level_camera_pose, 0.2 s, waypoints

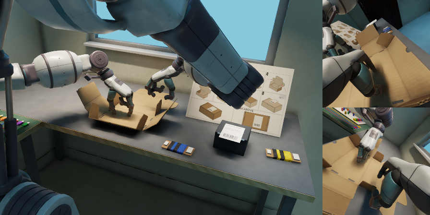R 20 500 1111, -1 100 -1, -92 -1 39, 27, tips 24 25 133, 25 91 135, 8 54 93. L -155 552 1050, 0 100 1, -98 0 20, 32, tips 22 -22 153, 22 -94 154, 9 -54 84. Base. Camera 575, 2 44 90, 100 -5 0
R505625528499600499408499539027t500500500i500500500m500500500 L461638513500600501402500520032t500500500i500500500m500500500 B500500500

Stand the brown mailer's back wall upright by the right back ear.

R505635529500600500408500539027t500501500 L460643512501600500402500520017t500496500i500503500
